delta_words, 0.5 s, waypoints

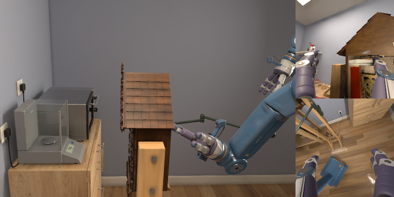R 520 277 1155, -47 88 -6, 12 13 98, 126, tips 0 -75 146, 12 74 147, -12 74 147. L 92 269 670, -75 -52 -41, -49 3 87, 126, tips 0 78 144, 12 -74 147, -12 -74 147. Camera 1584, 1 27 96, 100 -4 0

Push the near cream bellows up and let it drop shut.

R near 1 tipaway 0 L right 5 up 22 away 2 tipnear 11 ccw 6 tipright 2 close 7t500494502
